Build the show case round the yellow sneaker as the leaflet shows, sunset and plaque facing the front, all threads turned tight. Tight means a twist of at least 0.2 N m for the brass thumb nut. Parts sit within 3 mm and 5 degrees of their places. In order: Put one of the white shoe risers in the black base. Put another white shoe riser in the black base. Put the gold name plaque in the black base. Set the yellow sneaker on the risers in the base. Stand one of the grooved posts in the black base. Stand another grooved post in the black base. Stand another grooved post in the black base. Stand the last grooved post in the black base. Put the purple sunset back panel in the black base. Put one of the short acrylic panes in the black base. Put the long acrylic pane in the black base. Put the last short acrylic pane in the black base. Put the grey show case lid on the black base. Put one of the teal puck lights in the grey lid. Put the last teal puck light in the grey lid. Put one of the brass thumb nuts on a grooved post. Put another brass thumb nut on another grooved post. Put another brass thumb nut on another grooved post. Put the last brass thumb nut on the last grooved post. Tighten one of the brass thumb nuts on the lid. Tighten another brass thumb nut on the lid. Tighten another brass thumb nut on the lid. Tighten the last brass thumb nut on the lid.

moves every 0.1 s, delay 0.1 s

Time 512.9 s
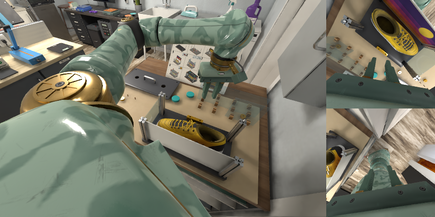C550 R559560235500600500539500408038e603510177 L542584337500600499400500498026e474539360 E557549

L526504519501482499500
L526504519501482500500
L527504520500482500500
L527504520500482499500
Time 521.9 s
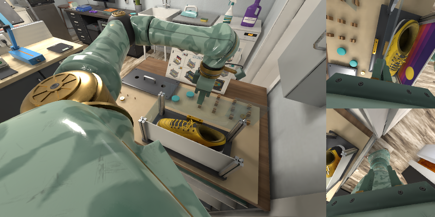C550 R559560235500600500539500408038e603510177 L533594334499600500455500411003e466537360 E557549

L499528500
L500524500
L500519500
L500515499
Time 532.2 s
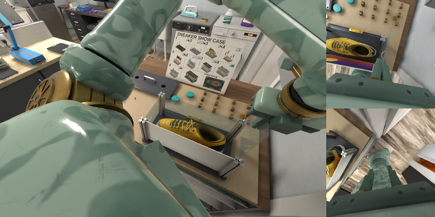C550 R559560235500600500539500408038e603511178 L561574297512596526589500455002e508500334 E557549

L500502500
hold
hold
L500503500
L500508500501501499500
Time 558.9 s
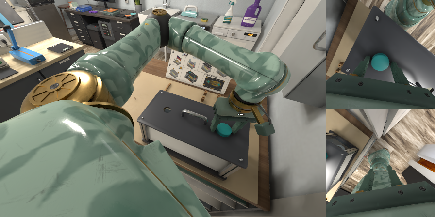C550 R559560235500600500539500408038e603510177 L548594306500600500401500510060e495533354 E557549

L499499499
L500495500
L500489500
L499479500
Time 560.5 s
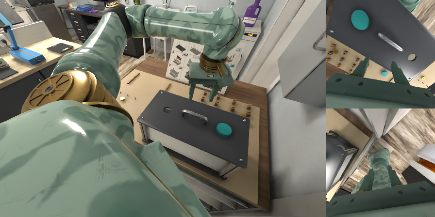C550 R559560235500600500539500408038e603511177 L531582330500600500401500510060e465530360 E557549

L499501501
hold
hold
L499495502500499500506
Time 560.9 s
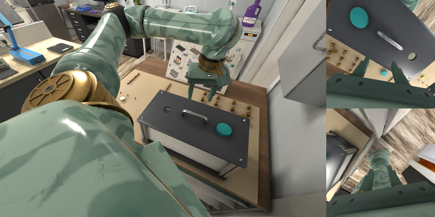C550 R559560235500600500539500408038e603510177 L531582331500600500401500510060e464530360 E557549

L498492507
L495497518500498500500
L491505530500497500500
L489514539500496500500
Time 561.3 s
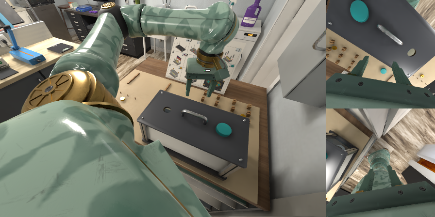C550 R559560235500600500539500408038e603510178 L528582339500600500400500507066e459531360 E557549

L488520543500496500500
L487523545501496500500
L487524545501496499500
L488526544501496499500
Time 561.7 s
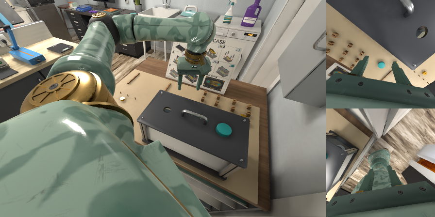C550 R559560235500600500539500408038e603511177 L524590355500600500400500502066e453536359 E557549

L488527543501496500500
L489530541501496500500
L490534538501496500500
L491536531501496500500
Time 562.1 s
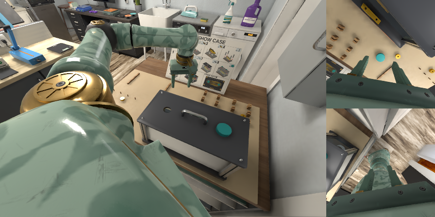C550 R559560235500600500539500408038e603510177 L519603374500600500400500496066e449540359 E557549

L493537524501497500500
L496533516501497499500
L499528508e506505501
L500521503501499500500
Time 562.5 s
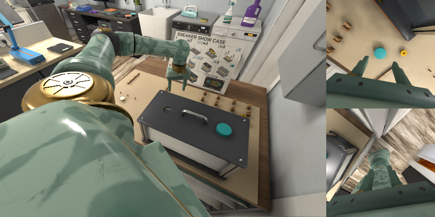C550 R559560235500600500539500408038e603510177 L517618383500600500400500491066e450545359 E557549

L500513501
L500507500
hold
L500501499
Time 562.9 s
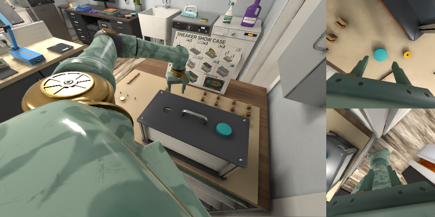C550 R559560235500600500539500408038e603510177 L517623384500600500400500490066e452546359 E557549

hold
hold
hold
L500503499
L501508498
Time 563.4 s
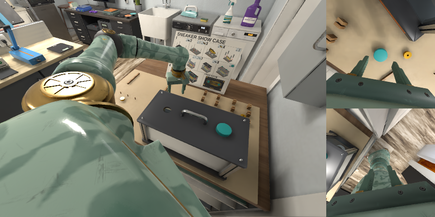C550 R559560235500600500539500408038e603510177 L517624384500600500400500490066e452546359 E557549

L501515498
L501519498
L500519499
L500515499
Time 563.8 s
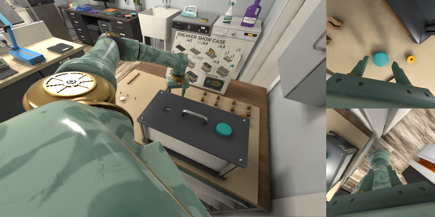C550 R559560235500600500539500408038e603510177 L517631383500600500400500490066e454548359 E557549

L499510499
L500506500500499499460
L500501500500499500460
L500498500500500500460
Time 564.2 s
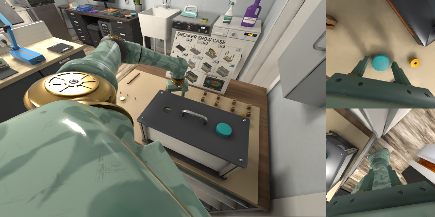C550 R559560235500600500539500408038e603510177 L517635383500600500401500489046e455550359 E557549

L500497499500501500490
L500498499500500500490
L500499500500500500490
hold
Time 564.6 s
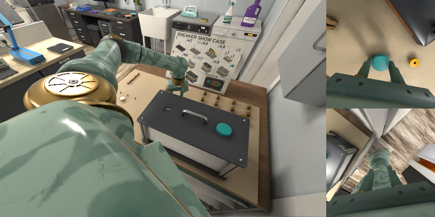C550 R559560235500600500539500408038e603510177 L517634383500600500401500490046e455550359 E557549

hold
hold
L499495499
L499489500
L500480500
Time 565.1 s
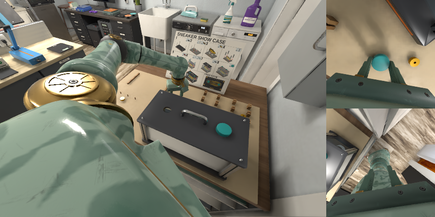C550 R559560235500600500539500408038e603510177 L517634383500600500400500490046e455550359 E557549

L500473500
L500468499
L500467499
L500471500
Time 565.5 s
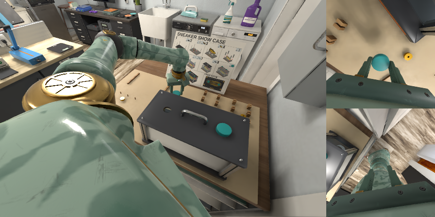C550 R559560235500600500539500408038e603510177 L517623383500600500400500490046e452546359 E557549

L500478500
L500485500
L499490500
hold
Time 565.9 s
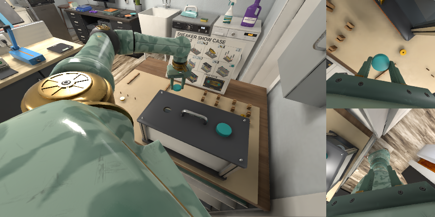C550 R559560235500600500539500408038e603510177 L517613383500600500400500490046e450544359 E557549

hold
hold
hold
B500499500
B502491497
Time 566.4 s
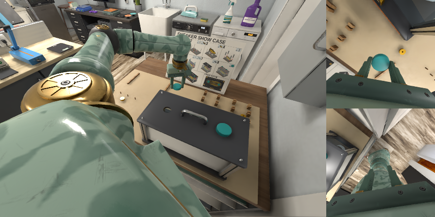C550 R559560235500600500539500408038e603510177 L517612383500600500400500490046e450543359 E557549

B506476491
B509462486
B510455483
B510455483
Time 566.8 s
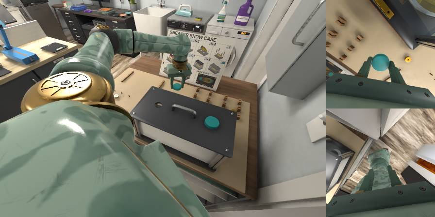C550 R559560235500600500539500408038e601510180 L517612383500600500400500490046e447543360 E557549

L499499500 B508464486
B505479492
hold
hold
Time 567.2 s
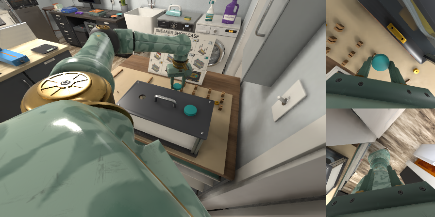C549 R559560235500600500539500408038e602511178 L517611383500600501400500490046e449543359 E557549

hold
hold
hold
hold
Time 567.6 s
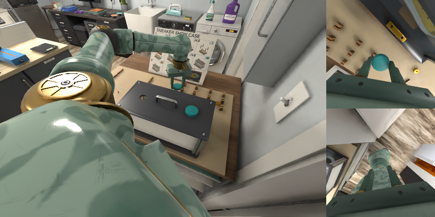C550 R559560235500600500539500408038e603510178 L517612383500600500400500490046e450543359 E557549

hold
L499495500
L499487499
L498477497
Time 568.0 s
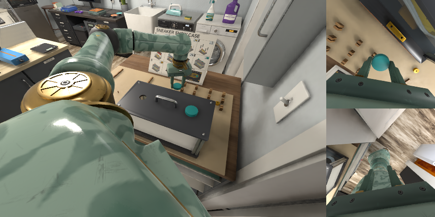C550 R559560235500600500539500408038e603510177 L517609383500600500400500490046e449543359 E557549

L495468495
L488461490
L482459484
L474464477
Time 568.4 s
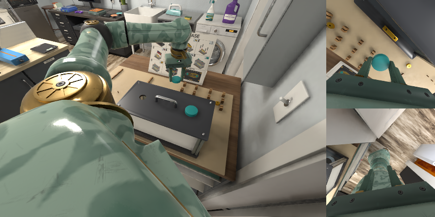C550 R559560235500600500539500408038e603510177 L513596380500600501400500490046e445540358 E557549

L468472471
L464482468
L462488467
L461493466
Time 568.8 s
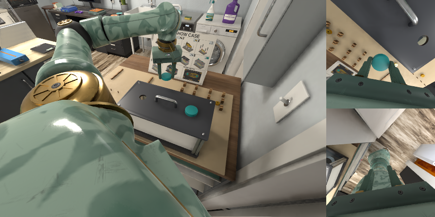C550 R559560235500600500539500408038e603510177 L500585367501600501400501490046e431538353 E557549

L461495466
L463498467e466507475
L466501470498500500500
L473506476
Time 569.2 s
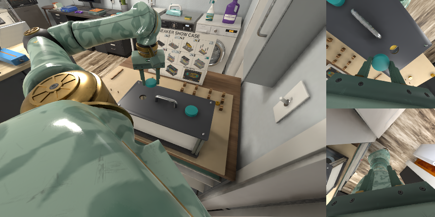C550 R559560235500600500539500408038e603510177 L482584352501600501400501490046e411541339 E557549

L480510482
L489512490
L496511496
L499506499
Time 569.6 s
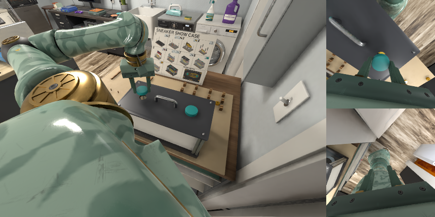C550 R559560235500600500539500408038e603510178 L476588347501600500400501490046e406542333 E557549

L499502500
L500501499
hold
L500500500
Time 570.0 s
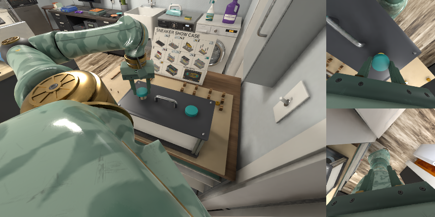C550 R559560235500600500539500408038e603510177 L476589347500600500400500490046e405543333 E557549

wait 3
L500500499
L500502497
L500504497
L500505498
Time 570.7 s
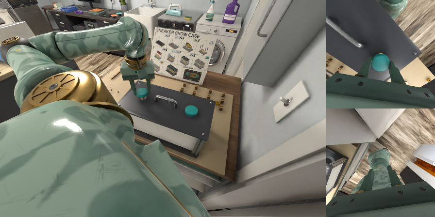C550 R559560235500600500539500408038e603510177 L476590346500600500400500490046e405543333 E557549

L500505499e500504500
L500504499e500505500
L500503500
L500503500
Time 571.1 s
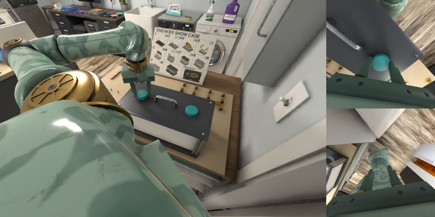C550 R559560235500600500539500408038e603510177 L476592346500600500400500490046e405544333 E557549

L500504500
L500504500
L499503500
L499502499
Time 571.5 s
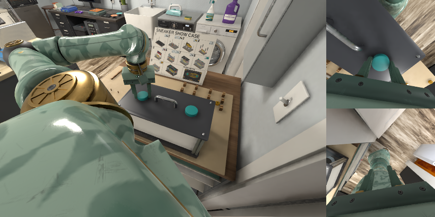C550 R559560235500600500539500408038e603511177 L476594346500600500400500490046e405545332 E557549

hold
hold
L500500500500500500514
hold
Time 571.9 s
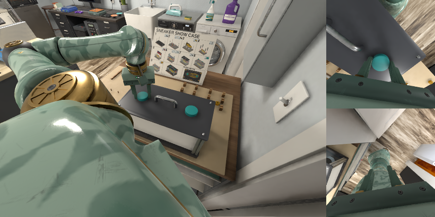C550 R559560235500600500539500408038e603511178 L476594346500600500400500490046e405545332 E557549

hold
hold
hold
L500496500
L500491500
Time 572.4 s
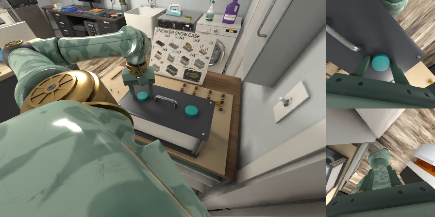C550 R559560235500600500539500408038e603511177 L476594346500600500400500490060e405545332 E557549

L501481499499498500500
L502469500498495500484
L509461502497492500500
L520457504496489500500e523488524
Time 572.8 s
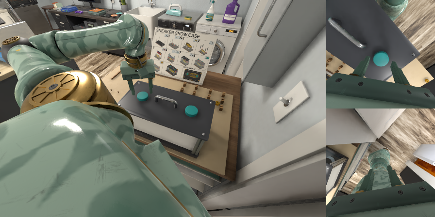C550 R559560235500600500539500408038e603511178 L477584346501600498401500485044e408540335 E557549

L532466508495488499500
L544481511495488499500
L550496513495487499500
L551508514496487498500
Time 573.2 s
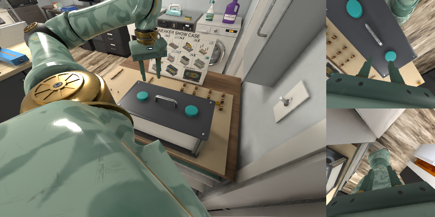C550 R559560235500600500539500408038e603510177 L490572350502600492405500470044e419537346 E557549

L550516513496488497500
L549520513496488497500
L548523513496487497500
L547525513497487497500
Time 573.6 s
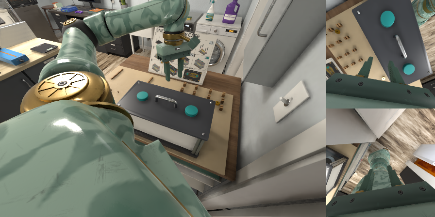C550 R559560235500600500539500408038e603510177 L511578355507599486412499453044e437538355 E557549

L546527513497487497500e535507509
L545528513497487496500e534506507
L545528513498488496500e534509505
L545528513498488496500e535514503
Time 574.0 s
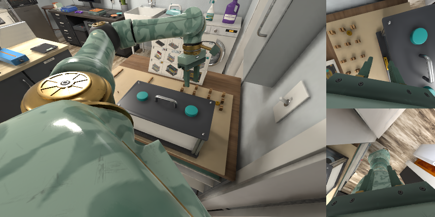C550 R559560235500600500539500408038e603510177 L534591361514597482424499435044e457543360 E557549

L545528513498487496500
L545528513498487495500
L545528514498487495500
L545528514498487496500
